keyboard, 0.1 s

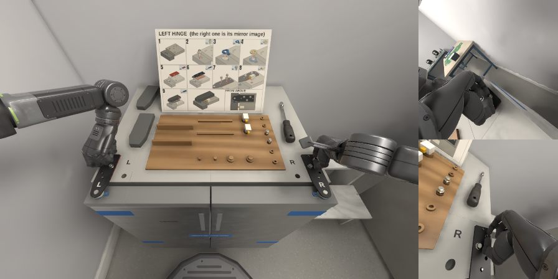R 343 461 307, 5 100 4, 34 -6 94, 2, tips 16 34 106, 19 56 108, 6 44 63, -10 43 56, -22 42 51. L -328 461 301, 1 100 -9, 39 8 92, 1, tips 18 -34 106, 18 -56 108, 7 -44 63, -10 -43 57, -22 -42 51. Base. Head 0 43. Camera 467, 0 76 65, 100 0 0

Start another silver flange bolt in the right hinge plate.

R> r1 q1 x2 thumb 0 -3 1 index -1 4 2 L> r1 w1 q1 x1 thumb 0 3 1 index 0 -3 2
